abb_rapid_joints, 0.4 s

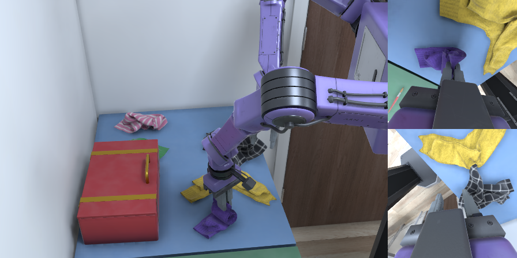R joints 121 18 36 125 -73 -46 28, 354 -106 119, 0 -1 -100, 96 -28 0, 48. L joints 106 15 34 95 -50 -44 20, 460 109 56, -7 -7 -99, -72 -68 10, 9. Torso joints 825. Base. Camera 435 950 890, 10 -82 -57, -99 -11 -2
T_ROB_R: MoveAbsJ [120.9,18.1,35.9,124.8,-72.7,-46.3,28.0], vmax, fine, tool0;
T_ROB_R: g_MoveTo 48.2;
T_ROB_L: MoveAbsJ [106.3,14.9,34.0,94.9,-50.3,-44.0,20.2], vmax, fine, tool0;
T_ROB_L: g_MoveTo 9.1;
Set_torso [825.3];
Set_base [0.0,0.0,0.0];

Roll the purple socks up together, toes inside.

T_ROB_L: MoveAbsJ [100.5,23.6,40.8,88.2,-38.2,-53.6,7.7], vmax, fine, tool0;
T_ROB_L: g_MoveTo 8.6;
